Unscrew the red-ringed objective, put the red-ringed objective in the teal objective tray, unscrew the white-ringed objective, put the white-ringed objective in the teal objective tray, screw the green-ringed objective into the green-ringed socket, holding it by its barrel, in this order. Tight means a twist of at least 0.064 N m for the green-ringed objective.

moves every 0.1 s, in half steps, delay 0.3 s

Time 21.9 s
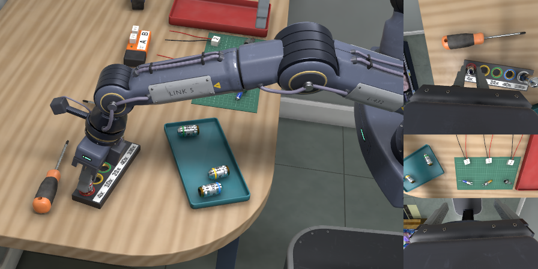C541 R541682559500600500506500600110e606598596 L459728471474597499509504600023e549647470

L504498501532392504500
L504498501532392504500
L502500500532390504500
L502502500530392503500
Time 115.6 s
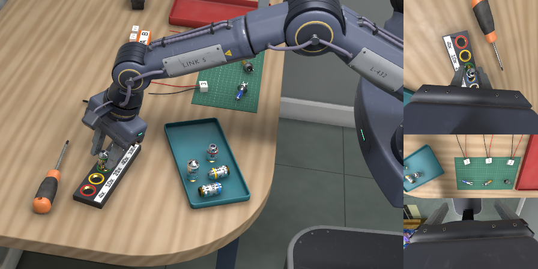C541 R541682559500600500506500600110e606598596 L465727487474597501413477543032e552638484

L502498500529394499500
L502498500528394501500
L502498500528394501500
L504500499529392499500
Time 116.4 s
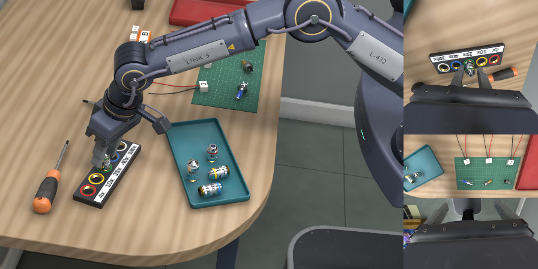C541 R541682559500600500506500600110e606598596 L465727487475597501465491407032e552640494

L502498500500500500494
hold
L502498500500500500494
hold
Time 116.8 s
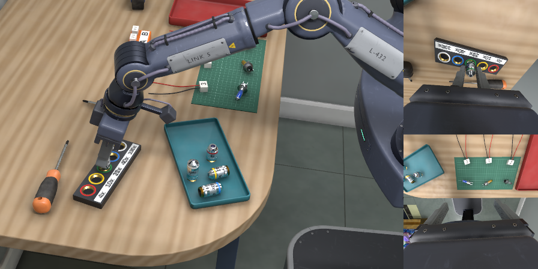C541 R541682559500600500506500600110e606598596 L465727487474597500485496401023e552640495

hold
L502498498488546500500
L502498498475590502500
L502498498469608503500
L502498498469606503500
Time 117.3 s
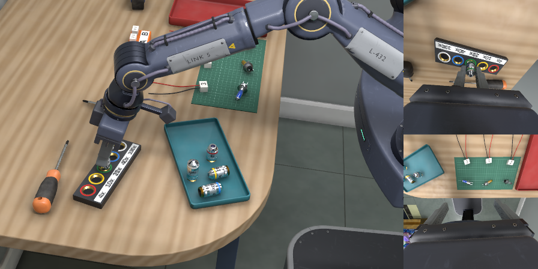C541 R541682559500600500506500600110e606598596 L465727487475597501485497401023e552640494

L502498498469606503504
L502498498469608503500
L500500498469606503500
L500500500471608505504
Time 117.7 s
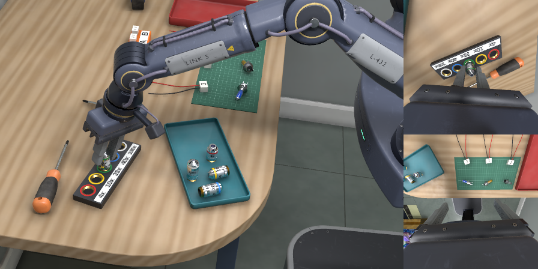C541 R541682559500600500506500600110e606598596 L465726487475597502424482438025e552639490

L500500500471608505500
L500500500471608503500
L500500500473606501500
L500500500473606501500
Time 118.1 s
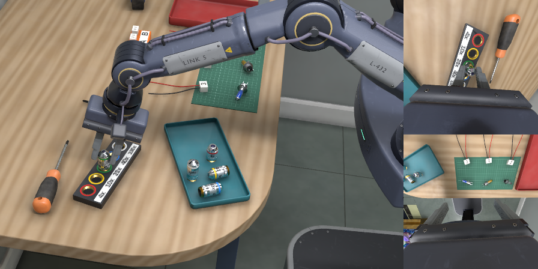C541 R541682559500600500506500600110e606598596 L465726487475597501405475517025e552638485

L500500500473608501500
L500500500471610501504
L502500500471608501500
L502498500473606503504
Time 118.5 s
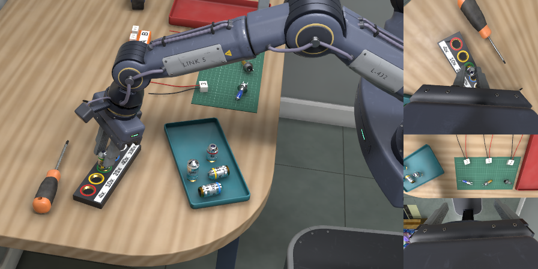C541 R541682559500600500506500600110e606598596 L465726487475597500447486584024e552638480

L502498500471610501500
L502498498469608501500
L502498498467608502500
L502500498469606505504
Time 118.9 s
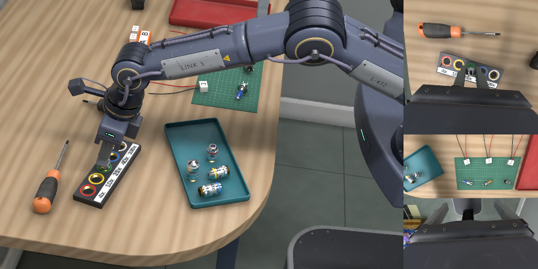C541 R541682559500600500506500600110e606598596 L465727487474597502534507594023e552640473

L502500500469608505500
L500500500469610505500
L500500500469608503504
L500500500471608503500
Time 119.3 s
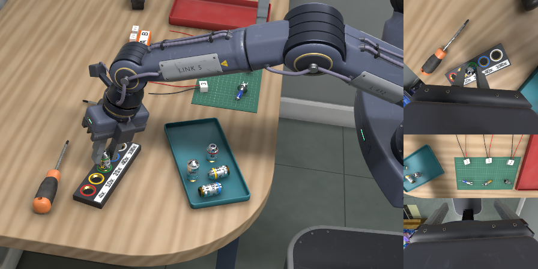C541 R541682559500600500506500600110e606598596 L465726487475597502590522537025e552641470

L500502500471608503500
L500502500471608503500
L500502500473608503500
L500502500475602502510
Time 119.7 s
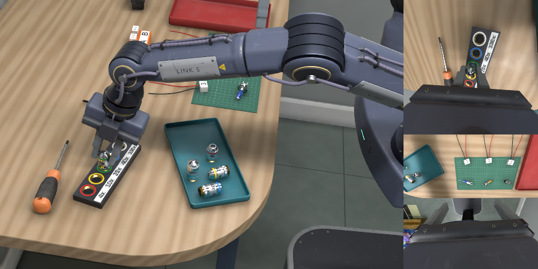C541 R541682559500600500506500600110e606598596 L465726487475597501587522455025e551643467

L502502500484564501509
L502498500494526501500
L502496500500506502500
hold
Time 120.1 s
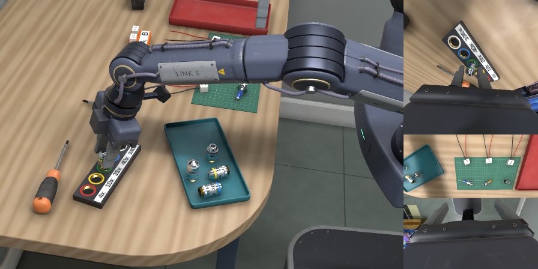C541 R541682559500600500506500600110e606599596 L465727487475597501538511408034e551645464

L502498500500500500500
hold
hold
hold
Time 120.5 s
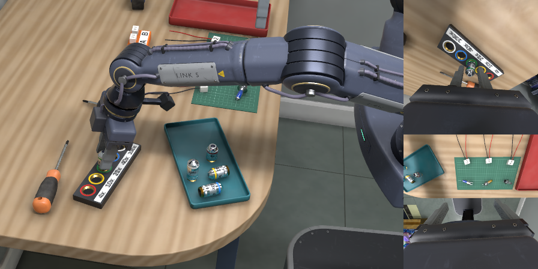C541 R541682559500600500506500600110e606598596 L465727487474597501526508404033e551645463

hold
L504498501512454500500
L504498501524410500500e497498506
L502496502527396499500
L502498500529392499500
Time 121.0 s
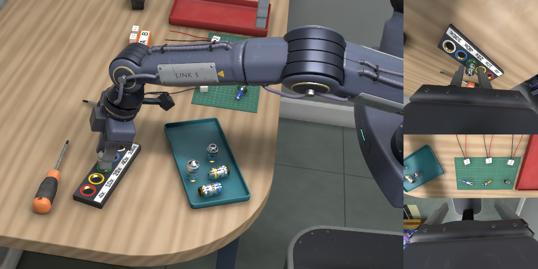C541 R541682559500600500506500600110e606598596 L465727487474597501539511409033e551644464

L502498500529394499500
L502498500529392499500
L502498500529390499500
L502498500528392501500
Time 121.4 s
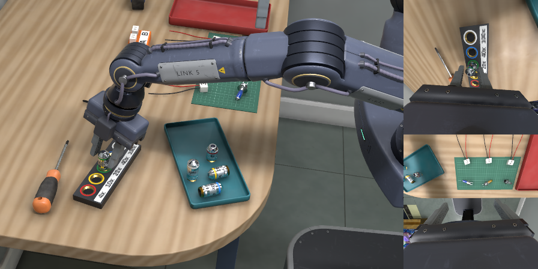C541 R541682559500600500506500600110e606598596 L465727487474597501587524457033e551643465

L502498500528392501500
L502498500529394499500
L502498500529392499500
L502498500529394499500
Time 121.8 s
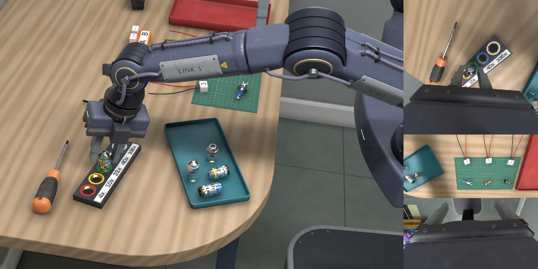C541 R541682559500600500506500600110e606598596 L465727487474597501585523547033e552641470

L502498500531392499500
L502498500529394499500
L504498501529392499500
L502498500529392499500
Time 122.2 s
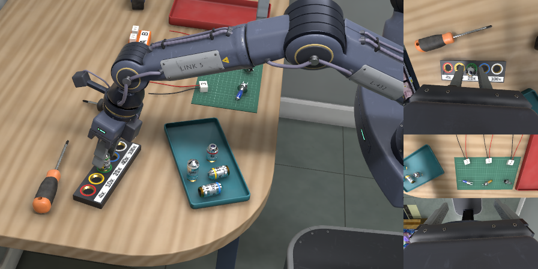C541 R541682559500600500506500600110e606598596 L465726487474597501524505597033e552639475

L502498500529392499500
L502498500529392499500
L502498500528392501500
L502498500528392501500
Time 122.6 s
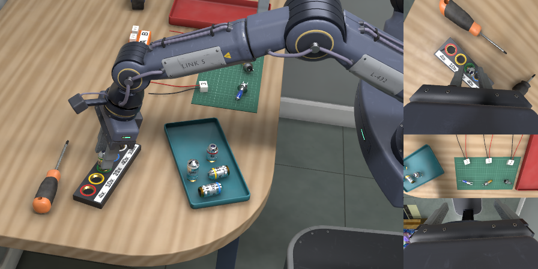C541 R541682559500600500506500600110e606598596 L465726487474597501446485583033e552638480

L502498500529394499500
L502498500529392499500
L502500500529392499500
L504498501528394501500
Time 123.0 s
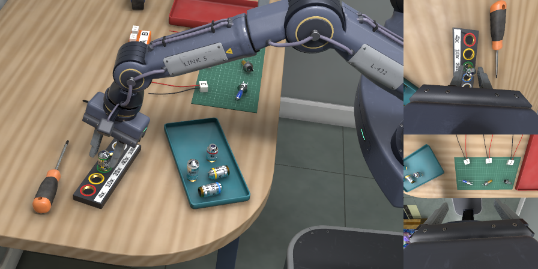C541 R541682559500600500506500600110e606598596 L465726487474597501404474514033e552638485

L502498500528392501500
L502498500529392499500
L502498500529392499500
L504498499526400501494
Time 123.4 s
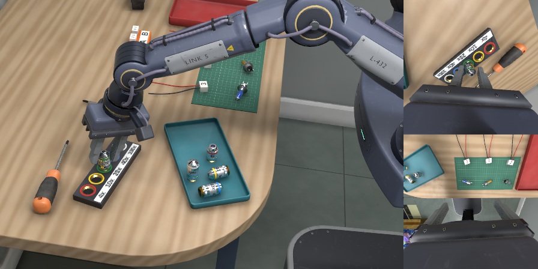C541 R541682559500600500506500600110e606598596 L465726487474597500419479445033e552638489

L502498500518434501500
L502498500508474499500
L502498500502494500494
hold
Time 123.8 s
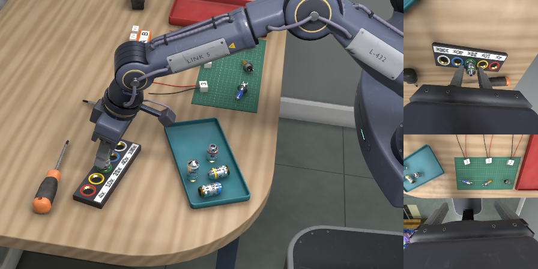C541 R541682559500600500506500600110e606598596 L465726487474597501482496402027e552639494

L502500500498502500494
hold
hold
hold
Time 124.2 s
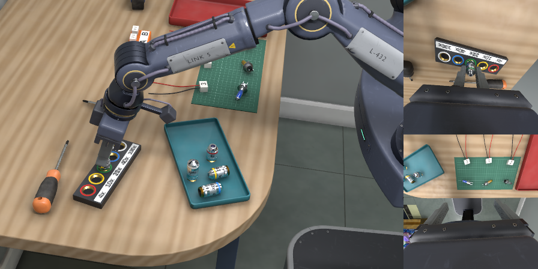C541 R541682559500600500506500600110e606598596 L465726487474597501485497401023e552640494

L502500500487544502500
L502500500475588502500
L502498498469606501500
L502498498469608501500
L502498498469610503504
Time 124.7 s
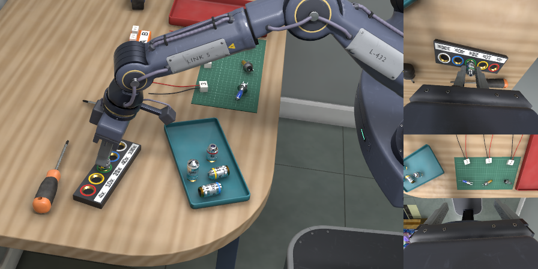C541 R541682559500600500506500600110e606598596 L465727487474597502464492407023e552639492

L502500498469610505500
L502500498469608505500
L502500498471608503500
L500500498471606503504
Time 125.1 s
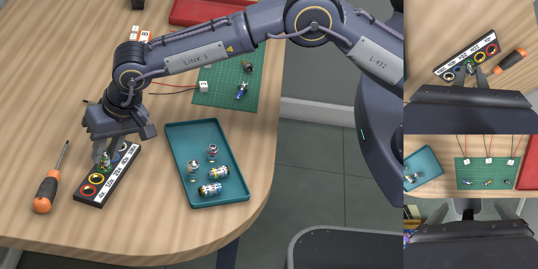C541 R541682559500600500506500600110e606598596 L465726487475597502413479455025e552639488

L500500500471606503500
L500500500471608503500
L500500500473608501500
L500500500473606501500
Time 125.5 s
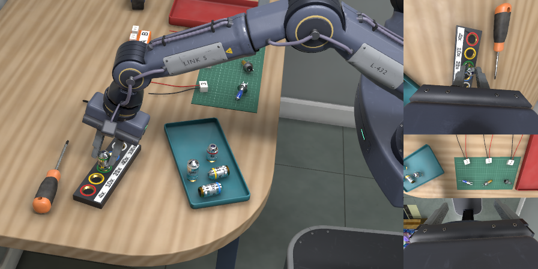C541 R541682559500600500506500600110e606598596 L465726487475597500414477546025e552638483

L500500500471606501504
L500500500471606501500
L502500500473606501504
L502498500473606501500
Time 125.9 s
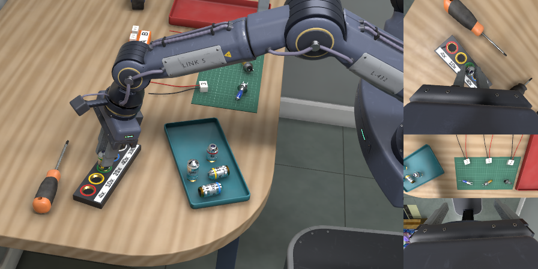C541 R541682559500600500506500600110e605598596 L465726487474597501466490594023e552638479

L502498500469606503500
L502498500469608503500
L502500500469610503504
L502500500469608503500
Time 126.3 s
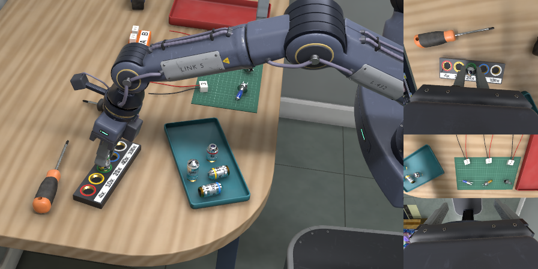C541 R541682559500600500506500600110e606598596 L465726487475597502544509589023e552640473

L502502500469608505500
L502502500471608505500
L500502500471606503504
L500502500471608503500
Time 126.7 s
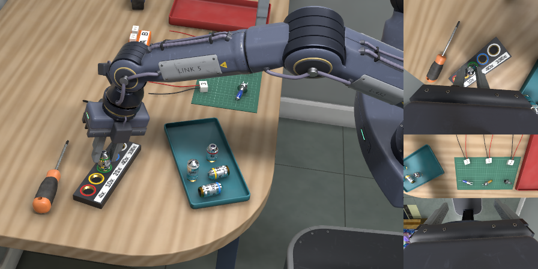C541 R541682559500600500506500600110e606598596 L465726487475597502596524516025e551642469

L500502500471608503500
L502502500471608501500
L502502500473600501510
L502502500484566501509
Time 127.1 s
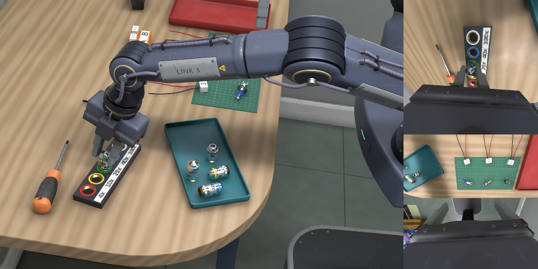C541 R541682559500600500506500600110e606598596 L465726487475597501576520438024e551643465

L502498500494526501500
hold
hold
hold
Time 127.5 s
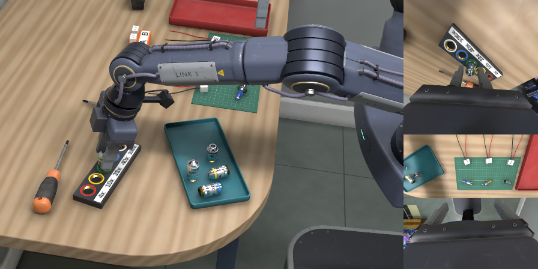C541 R541682559500600500506500600110e606598596 L465727487475597501527508404034e551645463

hold
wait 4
L502498500512456500500
L502498500524410500500
L502498500529392499500
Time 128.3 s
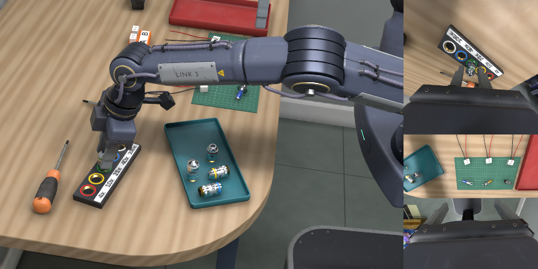C541 R541682559500600500506500600110e606598596 L465727487474597501526507404033e551645463

L502498500529392499500e500498510
L502498502529394499500
L502498500529394499500
L502498500528392501500
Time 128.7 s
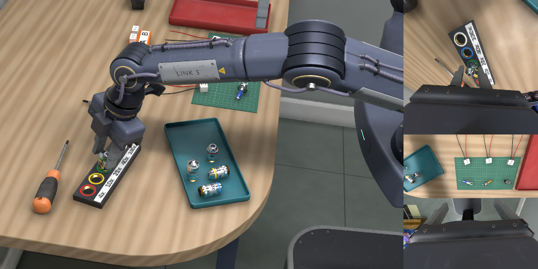C541 R541682559500600500506500600110e606598596 L465727487475597501577521440033e551643466

L502498500528390501500
L502498500529394499500
L502498500529392499500
L502498500529394499500
